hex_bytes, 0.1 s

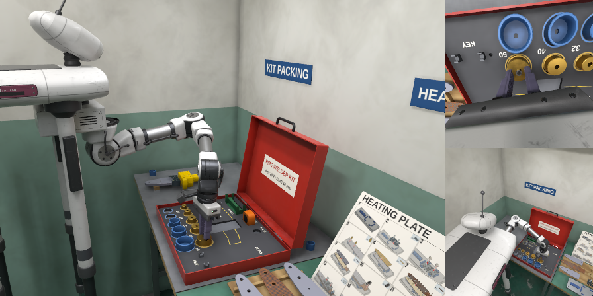R -52 614 1001, -6 100 -2, -48 -1 87, 24. Base. Camera 676, 0 30 95, 100 -1 0

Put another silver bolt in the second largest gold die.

7DE8337A3800800800C70800800800
